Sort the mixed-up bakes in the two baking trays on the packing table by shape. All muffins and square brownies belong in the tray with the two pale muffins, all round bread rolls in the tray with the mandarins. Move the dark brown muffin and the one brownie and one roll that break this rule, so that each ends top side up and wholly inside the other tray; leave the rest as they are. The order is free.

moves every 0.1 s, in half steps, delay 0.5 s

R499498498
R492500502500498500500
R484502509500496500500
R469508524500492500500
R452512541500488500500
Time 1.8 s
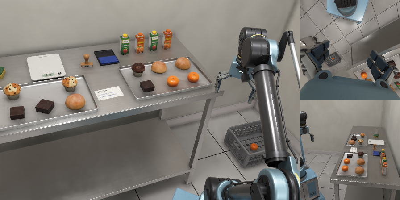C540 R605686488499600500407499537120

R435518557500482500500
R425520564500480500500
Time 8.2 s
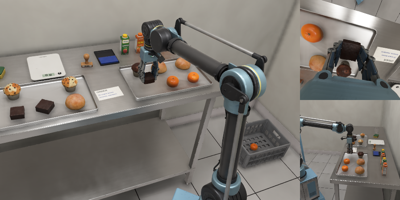C540 R519721559500600500408500460053

R394468473
R394470473
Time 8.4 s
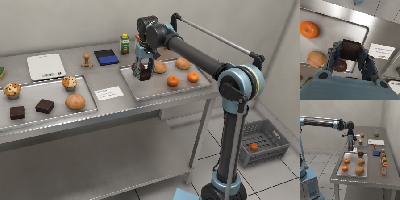C540 R511715557500600500408500460053

R393474475
R390478474
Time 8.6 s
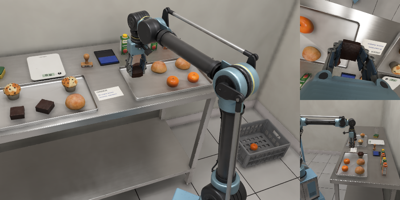C540 R501710555501600500408501460053

R390482474
R390484474
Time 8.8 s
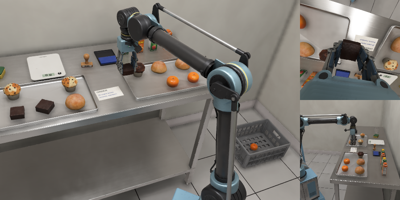C540 R487706551501600500408501460053

R390488474
R390492472
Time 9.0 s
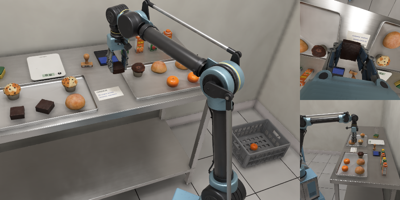C540 R478704549501600500408501460053

R390496472
R390500474
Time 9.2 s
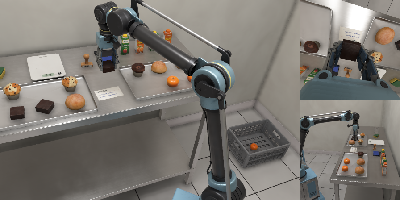C540 R467702547501600500408501460053

R390508474
R390514474
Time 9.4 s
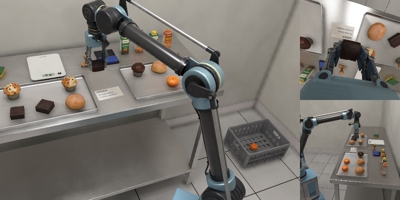C540 R455701544501600500408501460053

R393526475501500502500
R399538476
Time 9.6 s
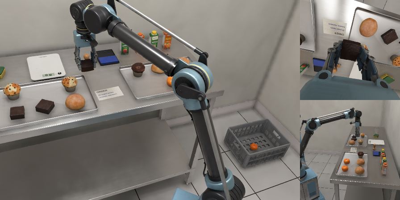C540 R441700540501600500408501460053

R410556479501500504500
R426570482
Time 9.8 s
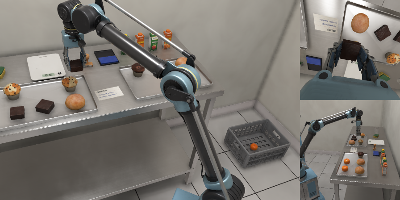C540 R432701538501600500408501460053

R455580488500500500500
R477582494
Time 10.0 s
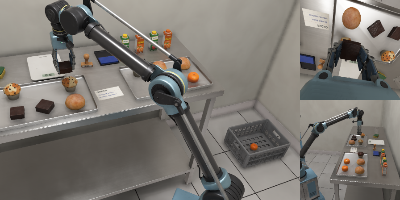C540 R420704536501600500408501460053

R493572498
R499562498
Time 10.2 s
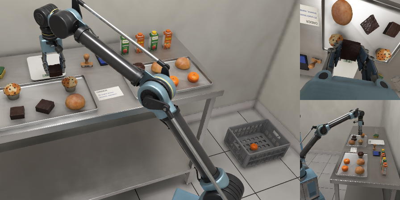C540 R409711533500600501408500460053

R501548498
R500538500
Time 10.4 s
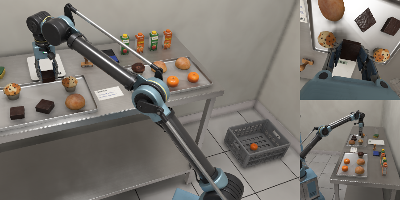C540 R405721532500600501408501460053

R499524498
R499514498
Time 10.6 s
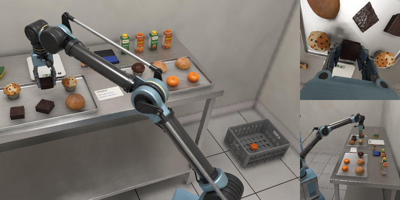C540 R404727532500600501408500460053

R499504498
R499500498499500498522
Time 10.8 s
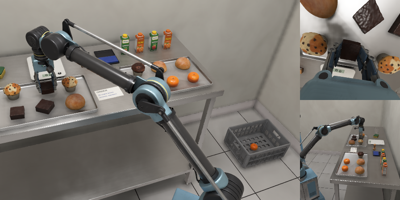C540 R404733532500600501408500460053

R499498498
R499498498500500500500
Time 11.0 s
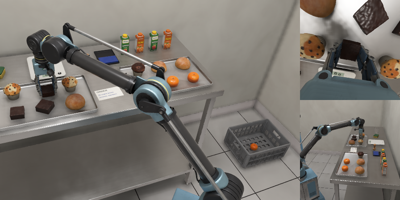C540 R404736532500600501408500460053

hold
hold
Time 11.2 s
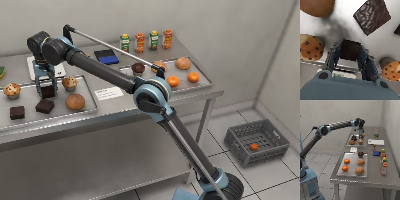C540 R404736532500600501408500460053

hold
R499488498
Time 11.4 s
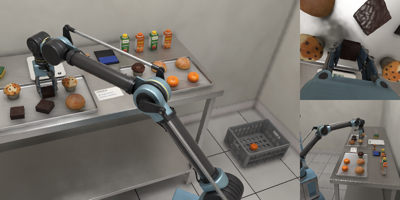C540 R404736532501600500408501460064

R499472498
R499448498
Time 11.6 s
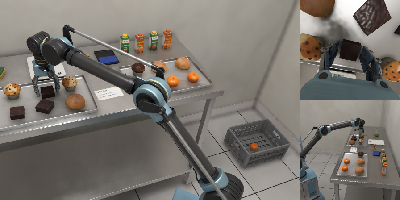C540 R405736532500600500408500460075

R501428498
R507408494
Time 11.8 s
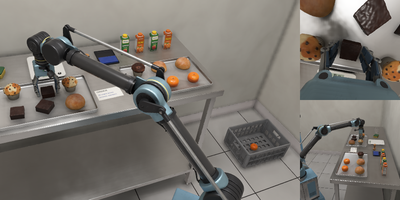C540 R405736532500600500408500460075

R517402489501500502500
R542412479
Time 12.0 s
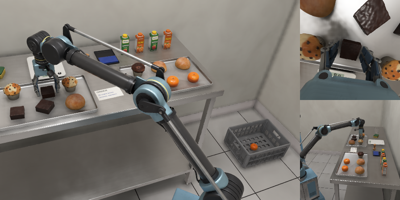C540 R405732532500600500408500460075

R567430472500500500539
R580464466
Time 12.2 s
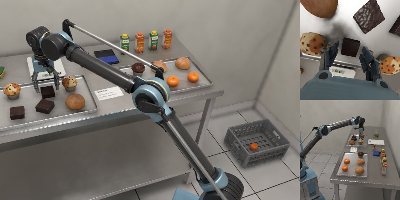C540 R405726532500600500408500460075

R583498463
R585526462
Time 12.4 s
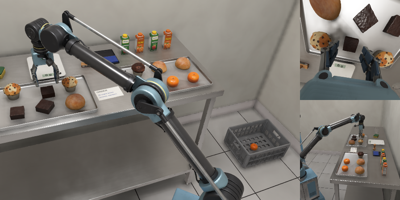C540 R406716531500600500408500460075

R585542462
R572554468
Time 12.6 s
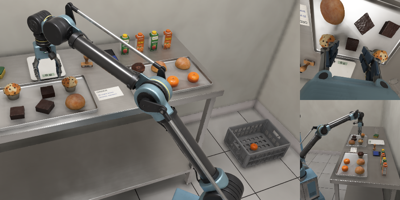C540 R413708529500600500408500460077

R555556475
R533546484
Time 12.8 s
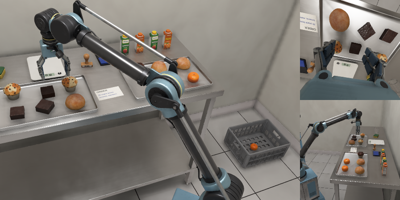C540 R424709524500600500408500460115

R514532492
R503518497
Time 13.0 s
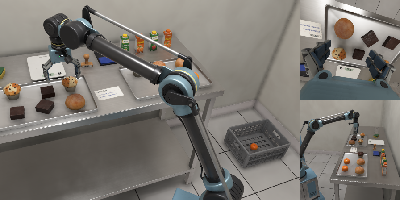C540 R431712522499600500408500460114

hold
hold
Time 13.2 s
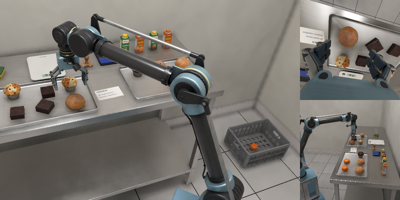C540 R437719519499600500408500460114

R499508496
R500520494
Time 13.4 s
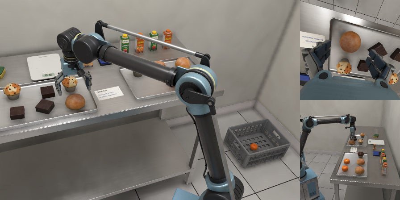C540 R440723518500600500408500460114

R502536491
R502546493
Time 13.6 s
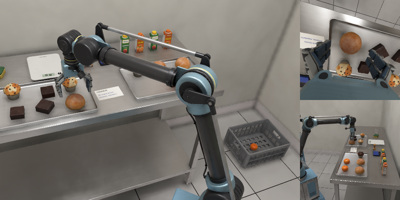C540 R440723518500600500408500460114

R501546496
R499538498
